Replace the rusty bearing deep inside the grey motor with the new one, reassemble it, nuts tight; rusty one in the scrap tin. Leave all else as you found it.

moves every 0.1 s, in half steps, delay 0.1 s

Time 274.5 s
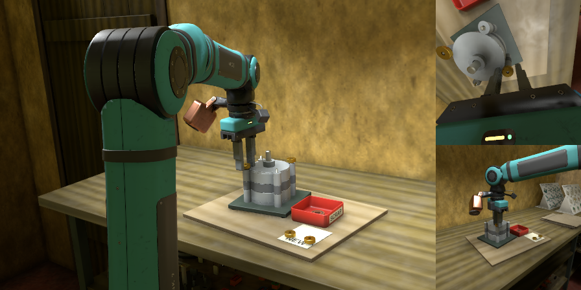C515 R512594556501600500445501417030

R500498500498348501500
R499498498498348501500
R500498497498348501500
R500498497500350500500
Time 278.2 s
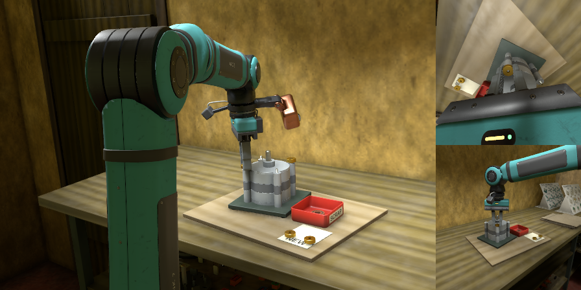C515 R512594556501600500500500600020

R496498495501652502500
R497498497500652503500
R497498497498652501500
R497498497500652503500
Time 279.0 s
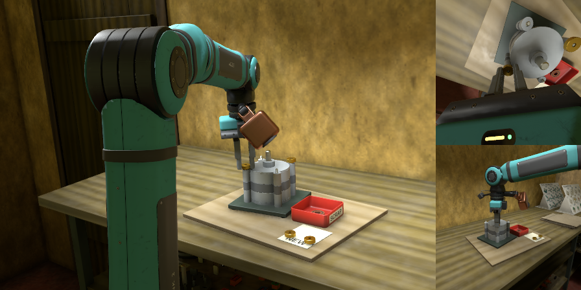C515 R512594556501600500600499496020

hold
hold
hold
R500498497500492500510
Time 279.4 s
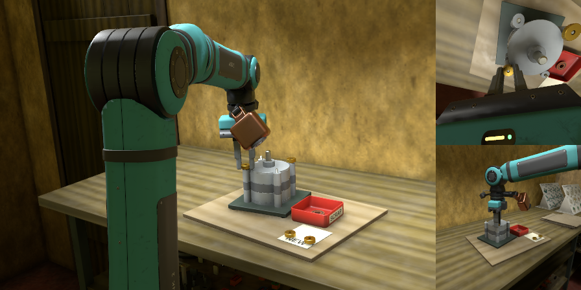C515 R512594556500600500599500485020

R500498497500478500509
R500498497500442500500
R500498497501404502500
R499498498500376500500
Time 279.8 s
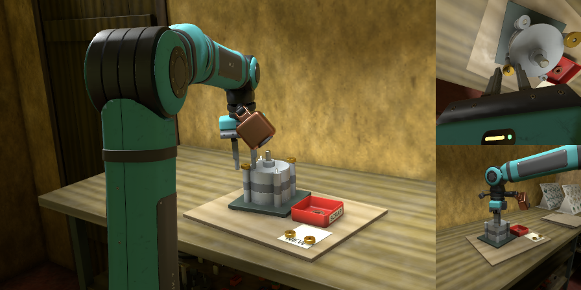C515 R512594556500600500599500510029

R499498498500362500500
R499496498500358500500
R500496497500356500500
R500496497500356500500
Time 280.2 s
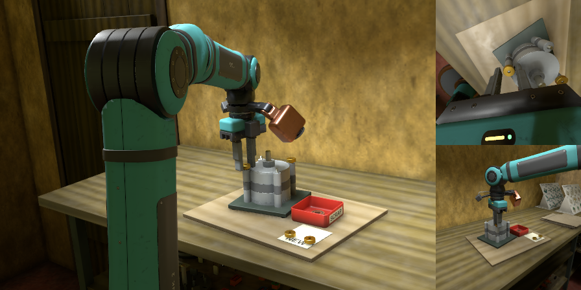C515 R512594556500600500564500577029

R500498497500356500500
R500498497500356500500
R500498497502356499500
R500498497503356500500
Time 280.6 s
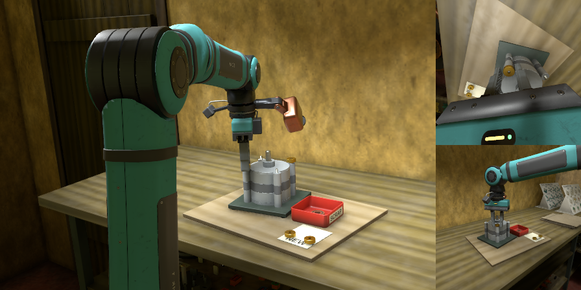C515 R512594556500600499490501600029

R500498497503356500500
R500498497500356500500
R502496499500356500500
R499496498500356500500
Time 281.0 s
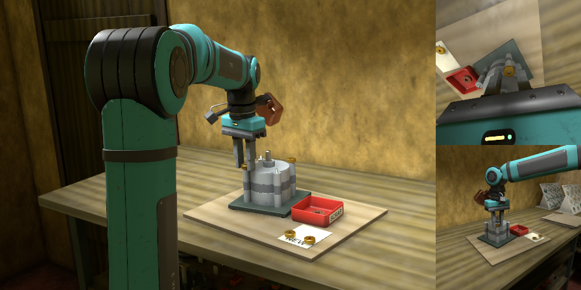C515 R512594556500600500429500570029

R500496497501356502500
R500498497501356502500
R500498497500356500500
R502498499500356500500
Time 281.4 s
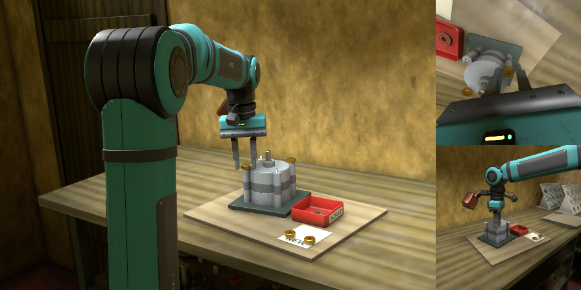C515 R512594556500600500401500488029

R500498500500356500500
R502498499500356500500
R500498497500356500500
R500496497500356500500
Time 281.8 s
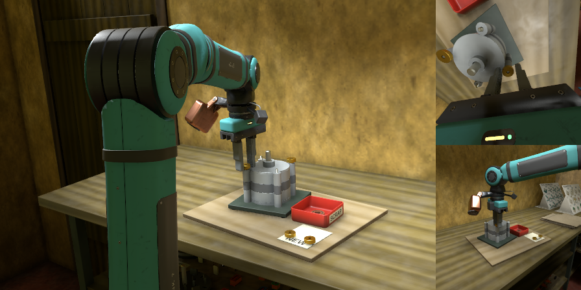C515 R512594556501600500439501420029

R500496497498356501500
R499498498498356501500
R499498498498356501500
R499498498500356500500
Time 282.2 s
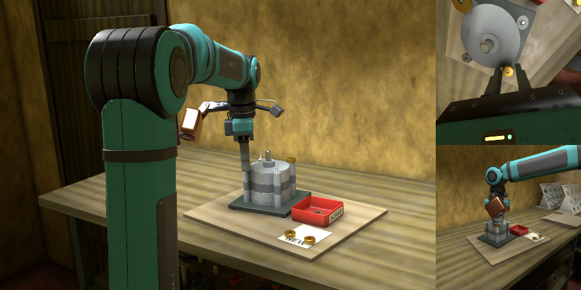C515 R512594556500600500514500401029

R500496497500362500500
R500498497500400500500
R500498497499442498500
hold
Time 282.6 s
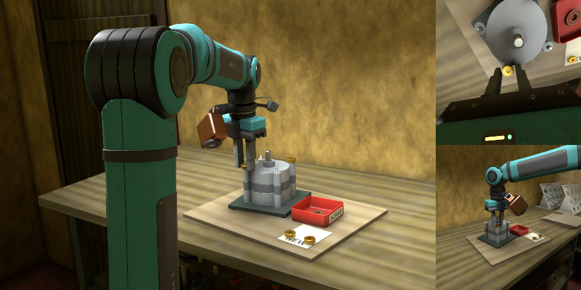C515 R512594556500600500569500427029

hold
hold
hold
R502496499501508502471
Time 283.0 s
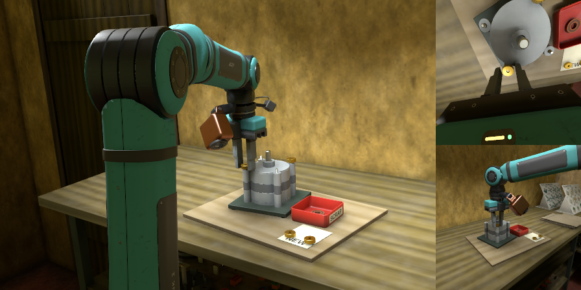C515 R512594556500600500571500430029

R502496499501522502500
R502496499500558500500
R500498497500594500500
R500498497500622500500
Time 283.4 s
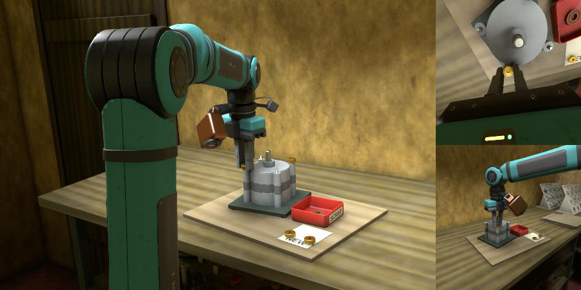C515 R512594556500600500552500414020

R500498497500636500500
R500498497500642500500
R502498496500642500500
R502498496500642500500
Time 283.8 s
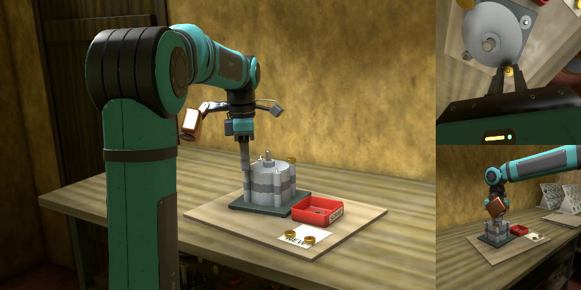C515 R512594556500600500479500402020

R500498494500642500500
R500498494500644500500
R500498494500644500500
R500498494500644500500
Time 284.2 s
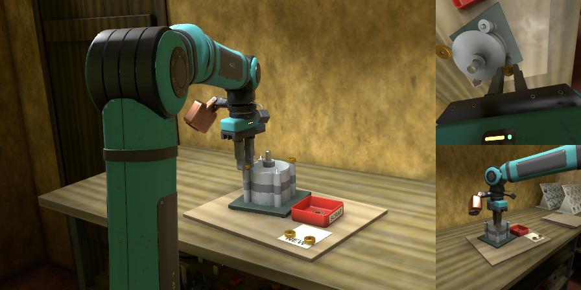C515 R512594556500600500416500446020

R500498494500644500500
R500498494500644500500
R500498494500644500500
R500496494500644500500
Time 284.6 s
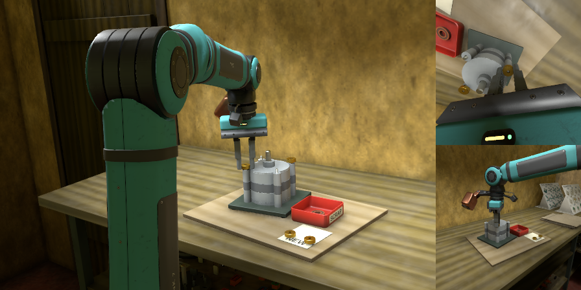C515 R512594556500600500402500521020

R499496493500644500500
R498496494500644500500
R498496494500644500500
R498496494498644501500
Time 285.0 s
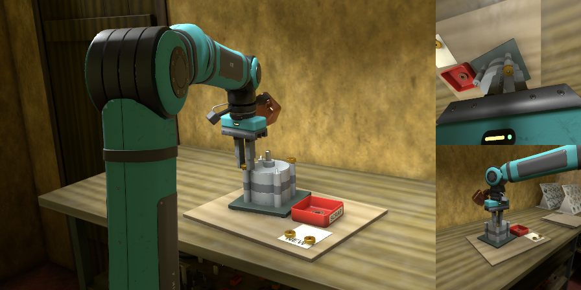C515 R512594556500600501445499584020

R498496494498644501500
R499496496498644501500
R499498496498646501500
R502498496497646500500
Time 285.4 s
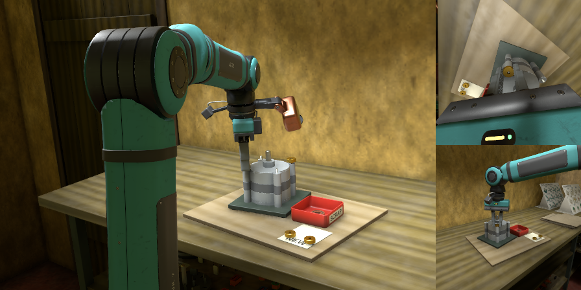C515 R512594556500600501520499598022

R502498496497640500500
R500498494497608500500
R500498494500576500500
R499498496500542500500
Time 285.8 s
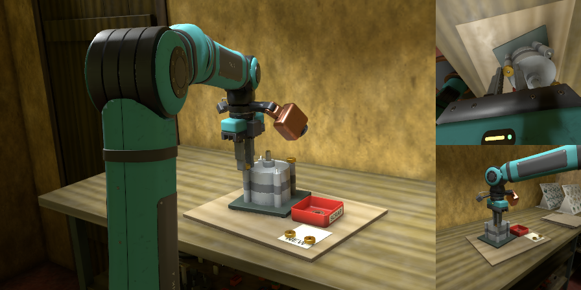C515 R512594556500600500575499567022

hold
hold
hold
hold
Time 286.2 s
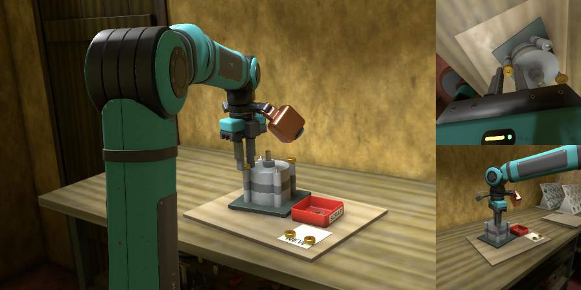C515 R512594556500600500580499560022

R499498496498534501500
R499498496498564501500
R499498496500570500500
R497498497500556500500
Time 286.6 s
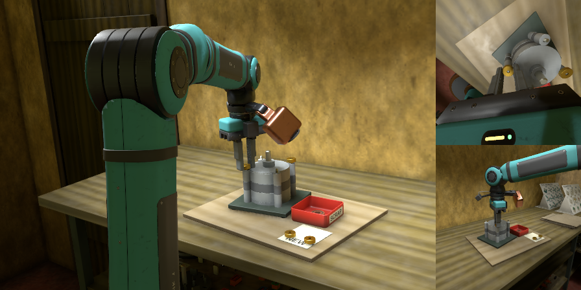C515 R512594556500600500592500538021

R497498497500532500500
hold
hold
hold
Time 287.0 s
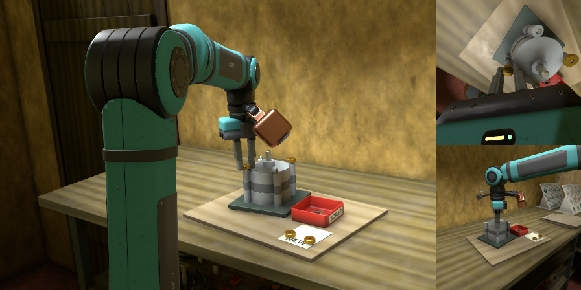C515 R512594556501600500596499527020

hold
R499498498501504502510
hold
R500494497
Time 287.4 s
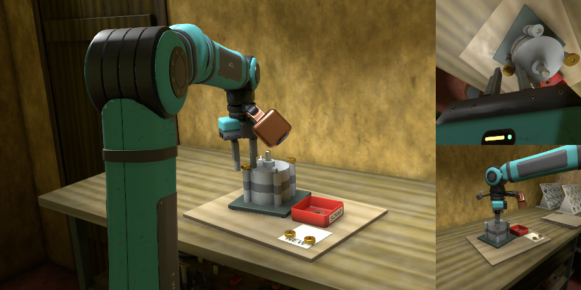C515 R512594556500600500597500526030

R502480493500500500500
R505464485500492500500
R517456456500464500500
R531460426500432500500
